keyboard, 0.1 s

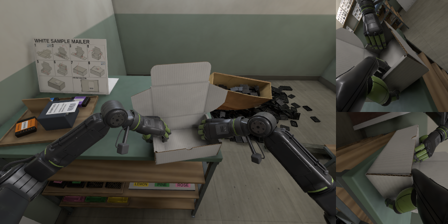R 167 488 402, -6 79 61, -99 1 -11, 13, tips 15 32 125, 21 61 126, 4 60 125, -13 61 122, -28 63 109. L -44 477 364, 4 97 24, -99 7 -15, 35, tips 15 -24 124, 21 -73 125, 4 -75 125, -12 -71 122, -28 -73 109. Base. Head 1 42. Camera 1359, 0 67 74, 100 0 0

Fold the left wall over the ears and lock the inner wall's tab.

R> x13 L> x19 thumb 0 -2 0 ring 0 1 0 little 0 1 0
